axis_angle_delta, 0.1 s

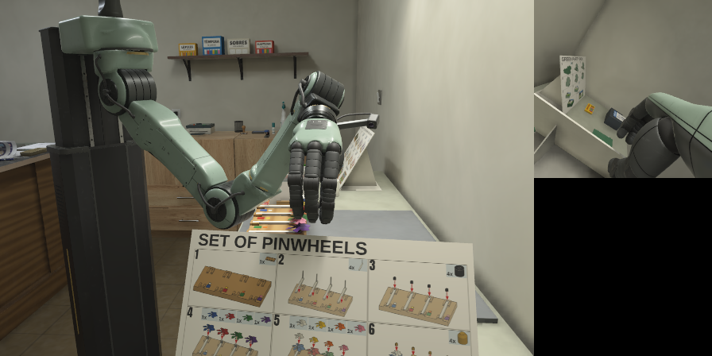R 739 -57 300, 18 -30 -94, 48 -80 35, 36, tips 20 29 149, 27 83 150, 5 84 150, -16 85 145. Base. Camera 1105 -573 498, -67 71 -22, 73 68 -2

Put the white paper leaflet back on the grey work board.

position: 0.3 -0.5 -0.8; gripper: 3.6; thumb: 0.0 0.0 0.0; index: 0.0 0.0 0.0; middle: 0.0 0.0 0.0; ring: 0.0 0.0 0.0
base: 0.0 0.0 0.0
